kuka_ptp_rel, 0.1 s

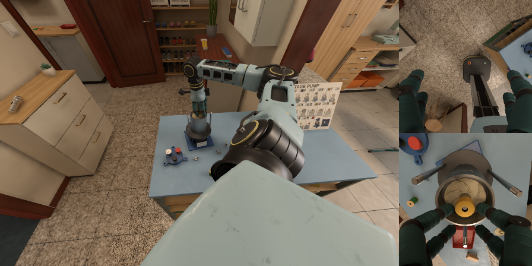R joints 31 87 -34 95 84 -96 73, 380 -517 238, -15 -6 -99, 40 -92 0, 31, tips 18 -24 131, 19 23 131, -19 22 131, -19 -23 131. L joints 154 30 -128 82 -40 101 -51, 441 181 560, 0 0 -100, 0 -100 0, 112, tips 19 66 131, 19 -66 131, -19 -66 131, -19 66 131. Torso joints 800. Base. Head -57 50. Camera 96 -66 696, 35 -54 -77, -83 -55 0

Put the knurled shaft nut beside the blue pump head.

R: PTP_REL {A1 -0.49, A2 0.31, A3 0.31, A4 -0.63, A5 2.24, A6 0.72, A7 11.77}
R: GRIP(30.6)
